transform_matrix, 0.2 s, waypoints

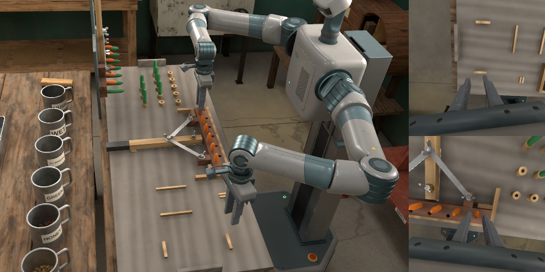R 470 -154 98, 0 0 -100, 0 -100 0, 30. L 517 514 180, 0 -1 -100, 19 -98 1, 34. Base. Camera 861 1321 1204, -21 -74 -64, -97 21 8
right matrix: 1.000 -0.004 0.003 0.470 -0.004 -1.000 -0.001 -0.154 0.003 0.001 -1.000 0.098; gripper: 0.030
left matrix: 0.982 0.189 0.000 0.517 0.189 -0.982 -0.007 0.514 -0.002 0.006 -1.000 0.180; gripper: 0.034
base: 0.000 0.000 0.000

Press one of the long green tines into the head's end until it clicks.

right matrix: 1.000 -0.003 0.001 0.488 -0.003 -1.000 -0.003 -0.177 0.001 0.003 -1.000 0.131
left matrix: 0.982 0.189 0.000 0.517 0.189 -0.982 -0.007 0.514 -0.001 0.007 -1.000 0.180
